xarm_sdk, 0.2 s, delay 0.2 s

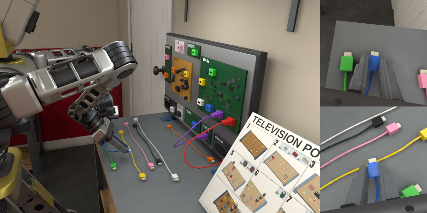R 368 -23 53, 67 -22 -70, -30 -95 1, 17. L 357 293 29, 11 70 -71, 99 -16 0, 17. Base. Camera 192 -853 524, 33 88 -35, 94 -35 1
right.set_servo_cartesian([368.5, -23.4, 53.1, 179.6, -45.2, -17.4])
right.set_gripper_position(130)
left.set_servo_cartesian([357.3, 293.2, 29.3, -179.8, -44.9, 80.9])
left.set_gripper_position(130)
base.move(0.0, 0.0, 0.0)

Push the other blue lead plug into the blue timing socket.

right.set_servo_cartesian([426.7, -50.0, 101.2, 179.8, -44.7, -12.8])
right.set_gripper_position(0)
left.set_servo_cartesian([402.6, 238.0, 46.5, -179.7, -45.0, 66.4])
left.set_gripper_position(0)
base.move(0.0, -0.1, 0.0)
